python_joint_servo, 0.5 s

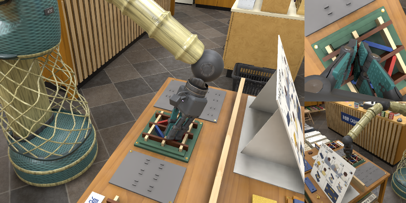R joints 111 9 6 55 -27 -73 143, 923 -368 41, -26 -26 -93, -69 72 0, 7. Torso joints 599. Camera 1062 -937 575, -29 76 -58, 93 36 2
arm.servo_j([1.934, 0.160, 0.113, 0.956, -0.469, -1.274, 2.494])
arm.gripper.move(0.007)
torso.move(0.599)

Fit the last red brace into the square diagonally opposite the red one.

arm.servo_j([1.931, 0.158, 0.111, 0.955, -0.469, -1.274, 2.496])
arm.gripper.move(0.022)
